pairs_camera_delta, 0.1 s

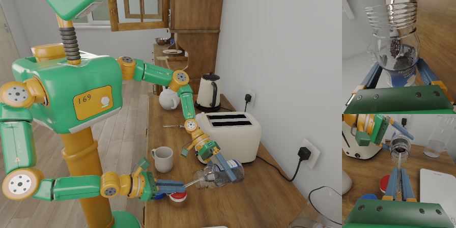R 31 240 649, 89 19 42, 29 48 -83, 10. L 193 226 676, 49 78 -39, -16 52 84, 73. Camera 1419, 1 -87 -49

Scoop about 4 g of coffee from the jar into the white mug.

R: position x=-10 y=+1 z=-3 rotation rx=+0.2 ry=+0.1 rz=-0.2 grip=-9 | L: position x=-1 y=-1 z=+0 rotation rx=+0.0 ry=+0.0 rz=+0.0 grip=-10
